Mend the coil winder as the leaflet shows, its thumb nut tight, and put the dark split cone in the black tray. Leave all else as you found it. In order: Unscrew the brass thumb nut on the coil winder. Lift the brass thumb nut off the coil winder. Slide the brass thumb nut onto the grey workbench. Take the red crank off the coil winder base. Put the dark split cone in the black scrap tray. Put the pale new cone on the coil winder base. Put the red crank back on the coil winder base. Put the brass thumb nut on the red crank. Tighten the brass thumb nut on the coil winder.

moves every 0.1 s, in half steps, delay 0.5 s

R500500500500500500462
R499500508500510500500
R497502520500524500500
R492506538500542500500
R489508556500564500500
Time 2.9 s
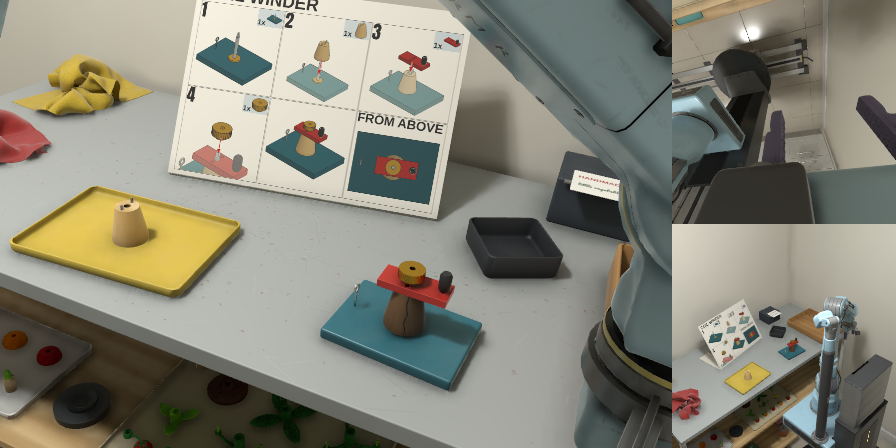C531 R539576302500600500591500459072e469484312

R488508566500574500500
R488508570500580500500
R490508571500582500500
R490508571500582500500
R492508572500582500500
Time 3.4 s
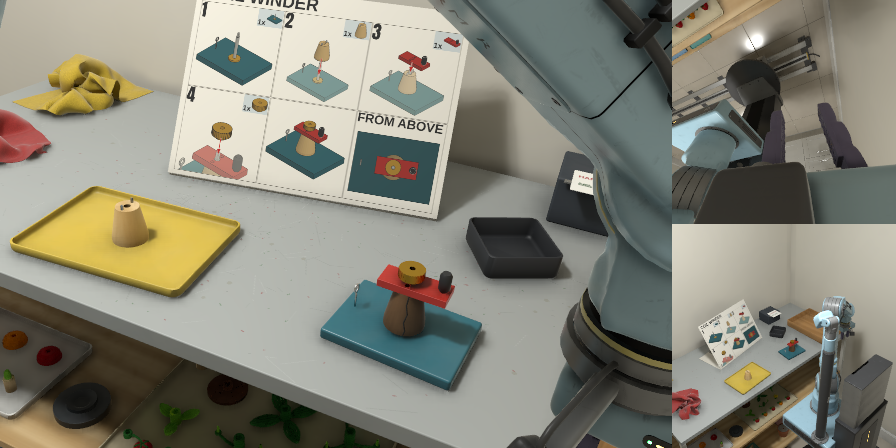C531 R538577310500600500574500432034e468484315

R492510572502582501500
R494510573502584501500
R494508573500586500500
R496510573500588500500
R496510571500588500500
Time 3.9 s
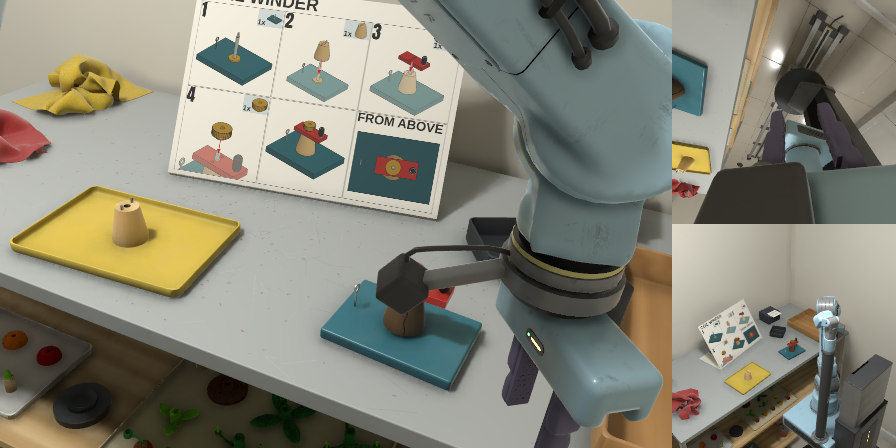C531 R535579330500600500506500400034e466484323

R495510569500590500500
R494510573502594501500
R495510575502598501500
R493510574500600500500
R489512573500602500500
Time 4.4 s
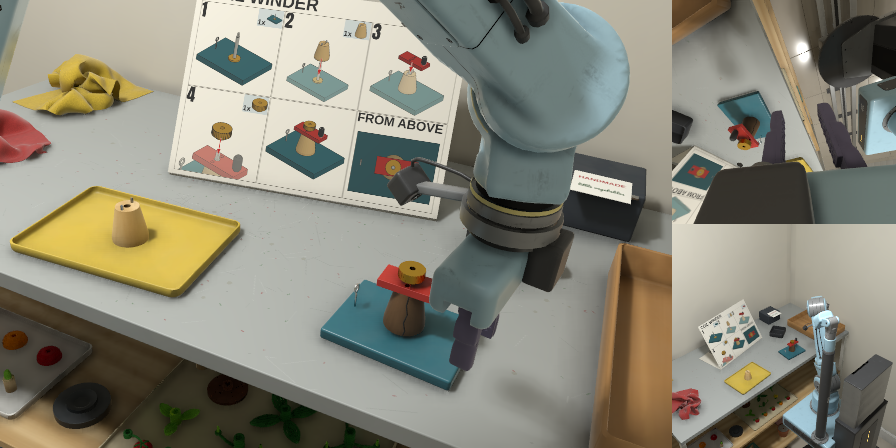C531 R534581350500600500431500428034e466488336

R488512570500600500500
R488512566500598500500
R487510557501582498500
R489506539501554498500
R495502518502530501500
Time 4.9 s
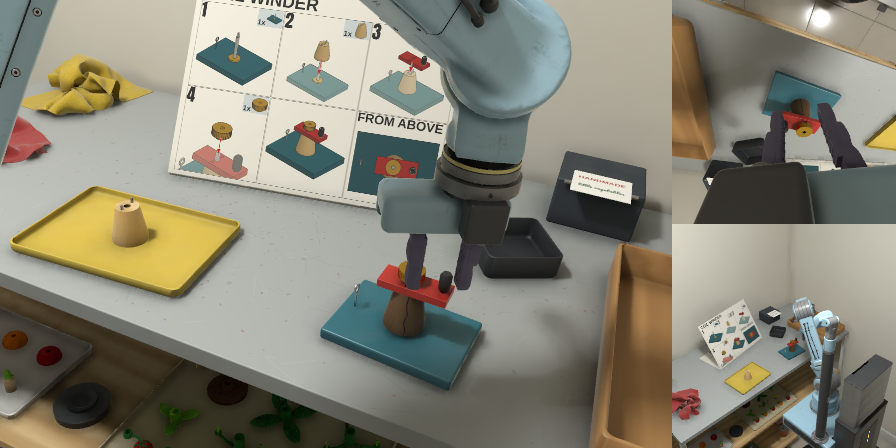C531 R532584370500600500401500513034e462495355

R500502506
hold
hold
hold
hold
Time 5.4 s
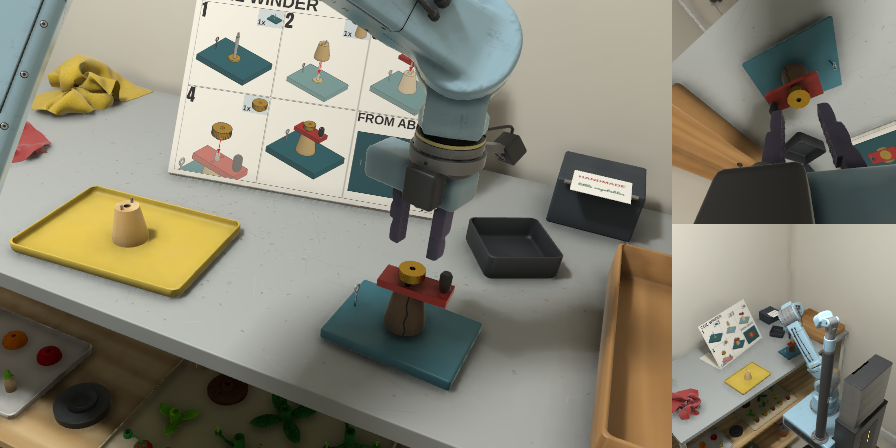C531 R529586383500600500429500570034e456502368

hold
R500520500
R500538500
R499544502
R497540503
R497524503
hold
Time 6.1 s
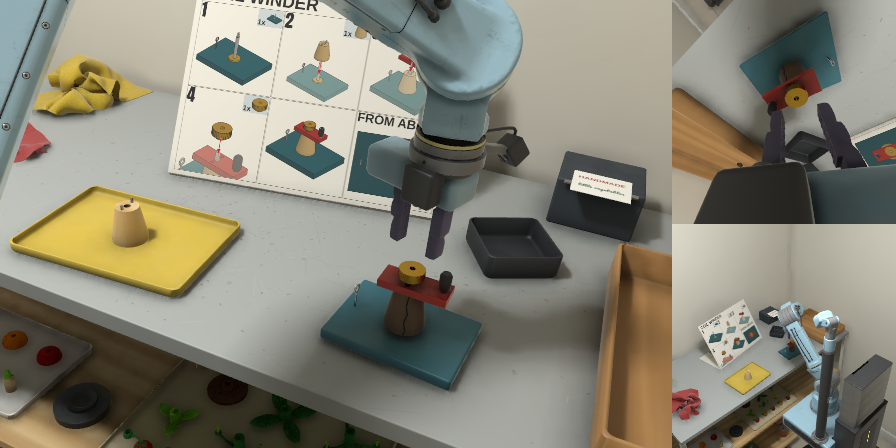C531 R529588383500600500429500570034e457503368

hold
R500500500500500500466
hold
hold
hold
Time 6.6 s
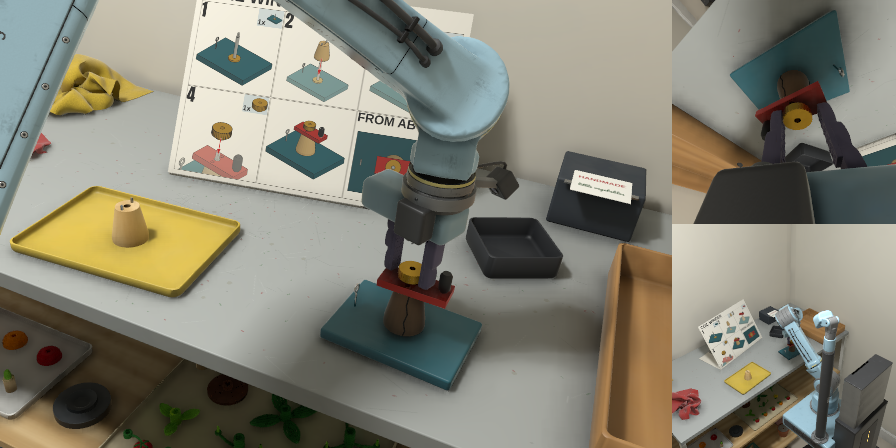C531 R529596383500600500429500570034e458506372

hold
hold
hold
hold
R501500503500478500500
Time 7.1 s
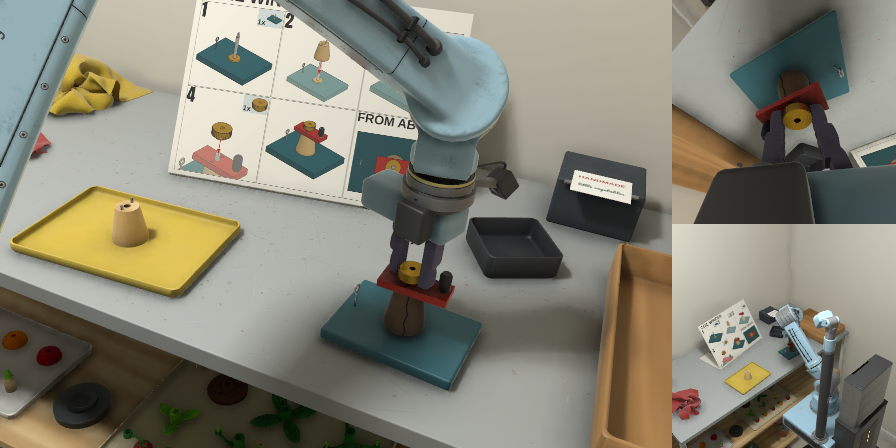C531 R529596383500600500428500570027e458506372

R502500505500452500500
R503500508500420500500
R504500512500396500500
R501500513500386500500
R499500515500384500500
R495500513500384500500
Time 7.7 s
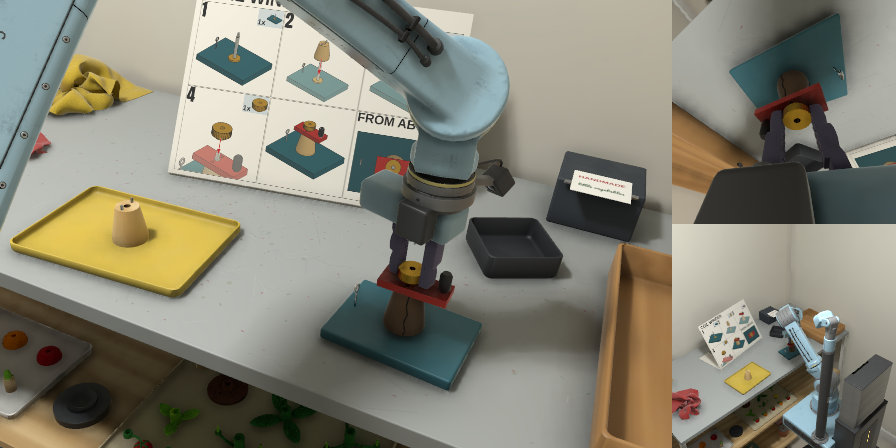C531 R529596384500600500418500557026e460505370

R493500512502384501500
R489498511502384501500
R488498508500386500500
R487498506500384500500
R486498503502386501500
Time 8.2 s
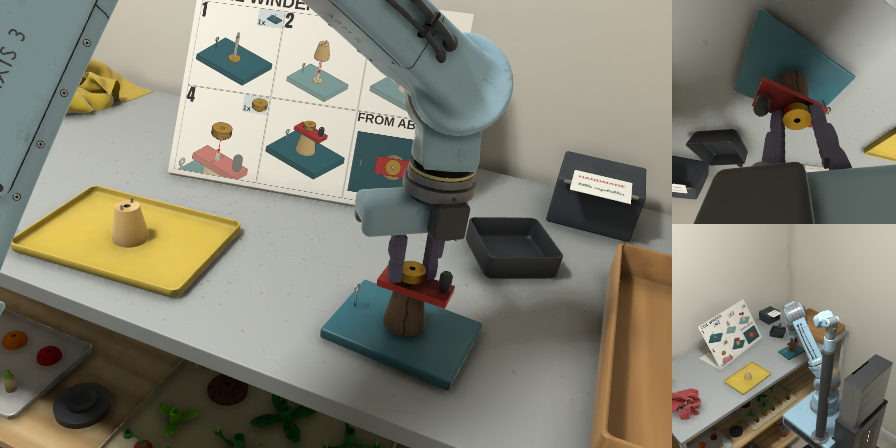C531 R530596387500600500410500457026e467500361

R487498501500386500500
R486498497500386500500
R487498495502384501500
R488498493502384501500
R491498490502384501500
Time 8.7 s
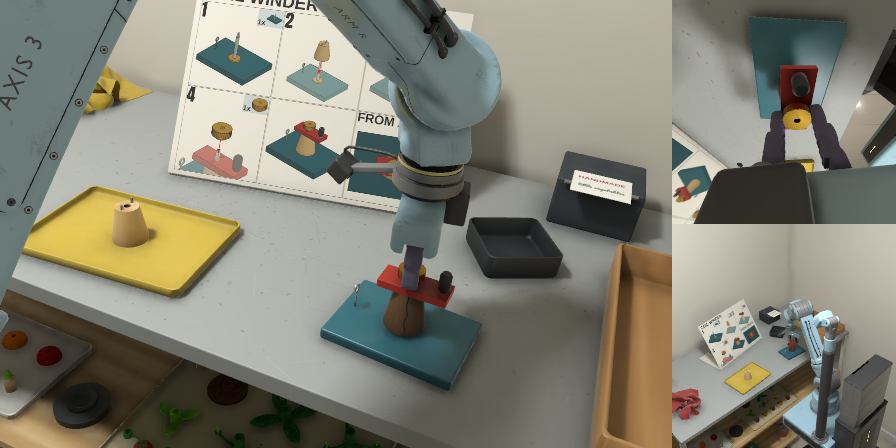C531 R526596389500600500508500400026e472497352

R494498489502386501500
R496498488502388501500
R498498489500390500500
R502498490500390500500
R504498491502390501500
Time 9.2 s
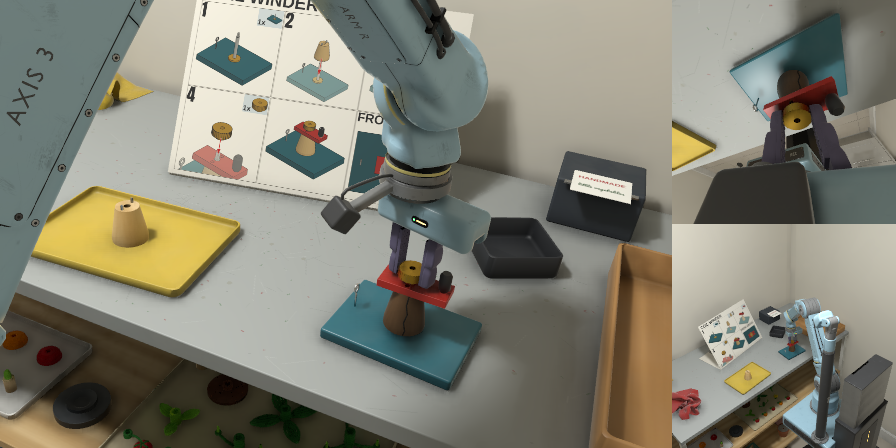C531 R524596387500600500593500462026e476495344

R505496491502390501500
R507496492500390500500
R508496497503406499500
R505496498502432501500
R503496499500460500500
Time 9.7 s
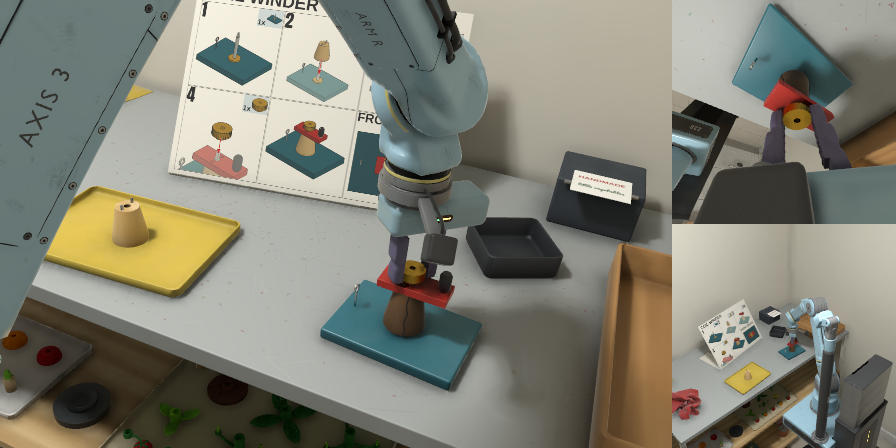C531 R524596383500600500579500561026e482494336

hold
R499496502502498501500
hold
R499496502500500500510
R499496502502500501507
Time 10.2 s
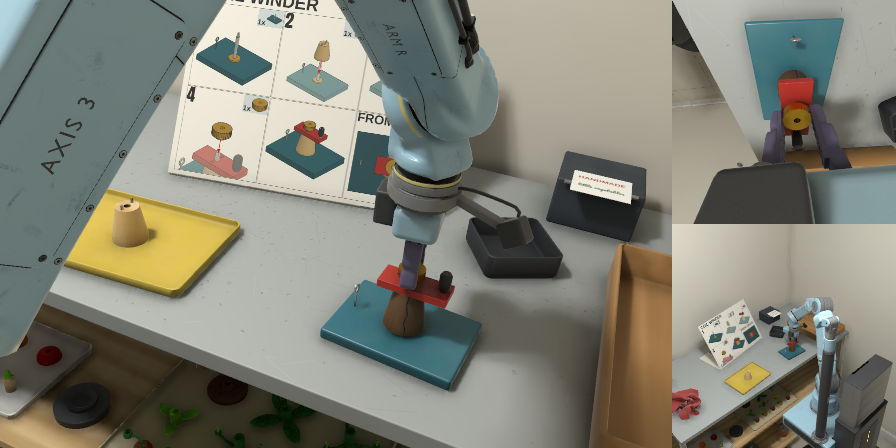C531 R526596382500600499526500596026e487495331

hold
hold
R499500502500502500500
R497494501500516500500
R494488498500536500500
R489482500500566500500
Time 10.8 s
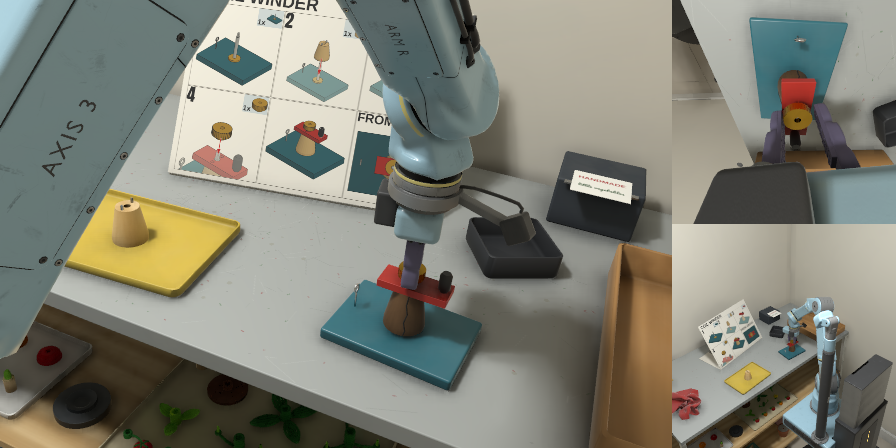C531 R526596382500600500524500597033e487495331

R488480504500594500500
R490482509500606500500
R491488512500608500500
R492496514499606502500
R496498516499606502500
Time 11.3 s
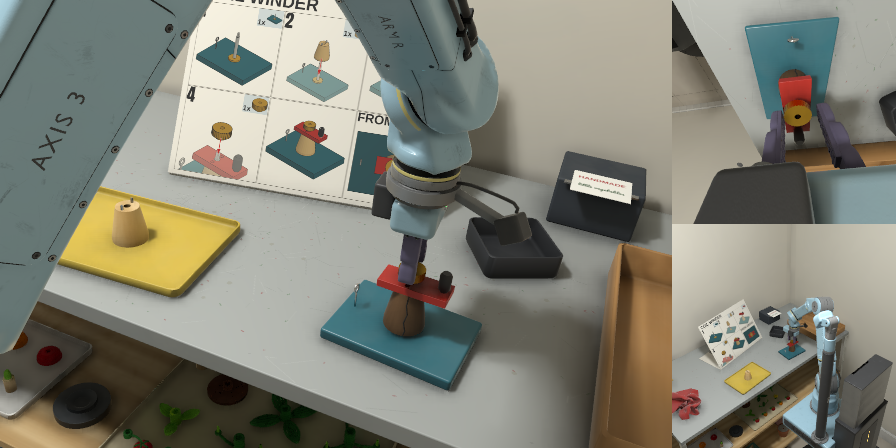C531 R524593382500600500557500582033e483494331

R501500513498606499500
R503500514498608499500
R505500515500608500500
R510500512500610500500
R511500511500612500500
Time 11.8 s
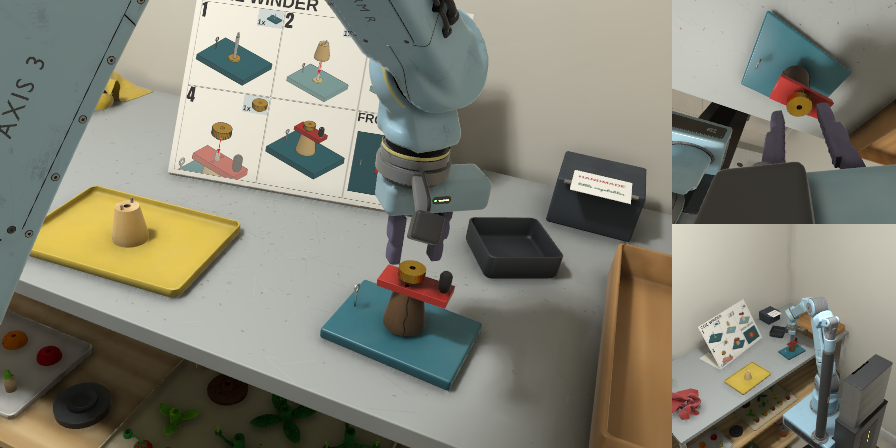C531 R523590386500600500600500494033e477492337

R514502509499612502500
R515502506499614502500
R516500502500618500500
R516500498500616500500
R515500495500614500500
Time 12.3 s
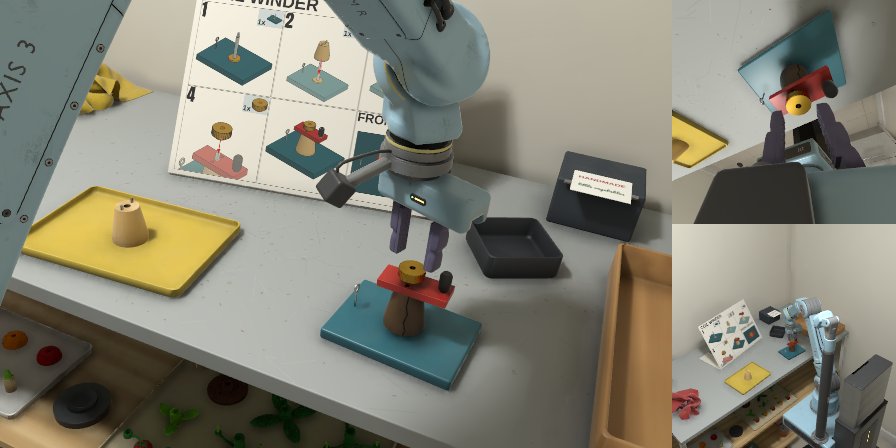C531 R524590389500600500553500416033e473494345

R514500492500614500500
R511500487500616500500
R510502485500618500500
R506504485500618500500
R502506484500614500500
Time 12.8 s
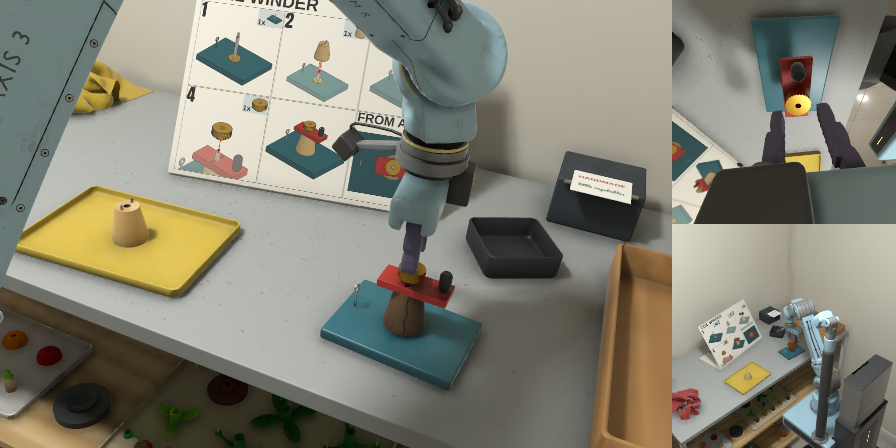C531 R529590389500600500448500414033e469497353

R498514484500616500500
R495520485500610500500
R493520491500586500500
R493516495500558500467
R494512498500528500500
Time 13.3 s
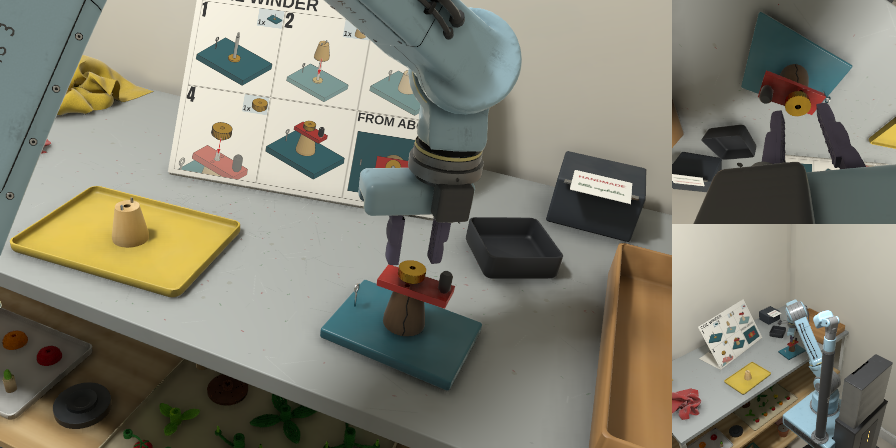C531 R531591385500600500400500508033e464500361

R497504501500508500500
hold
hold
hold
R500502500500496500500
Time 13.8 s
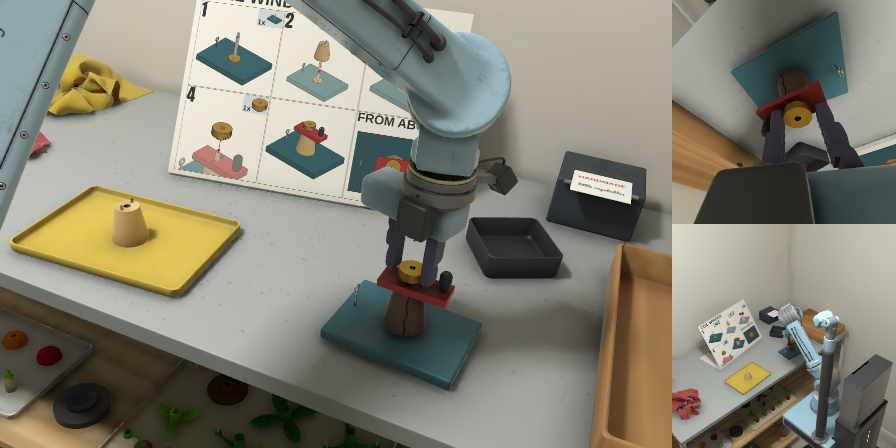C531 R529595383500600500428500570027e459504369

R501502503500476500500
R502502505500452500500
R503502508500422500500
R504502512500396500500
R501500513500386500500
